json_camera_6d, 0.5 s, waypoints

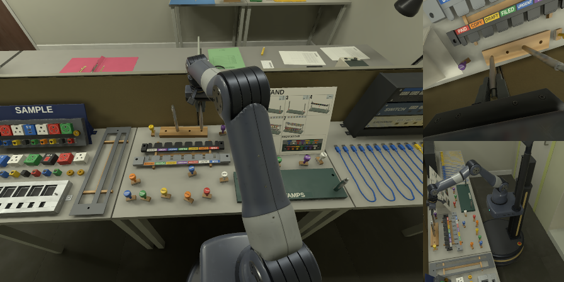R -49 -144 843, 0 50 86, -100 1 -1, 15. Head -3 50. Camera 717, 0 -64 -77
{"arm": {"position": [-0.049, -0.144, 0.843], "rotation": [0.009, 0.863, -0.505, -1.000, 0.006, -0.008], "gripper": 0.015}, "head": [-0.051, 0.871]}

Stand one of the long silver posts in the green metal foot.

{"arm": {"position": [0.026, -0.129, 0.738], "rotation": [0.008, 0.863, -0.506, -1.000, 0.005, -0.007], "gripper": 0.000}, "head": [-0.054, 0.872]}
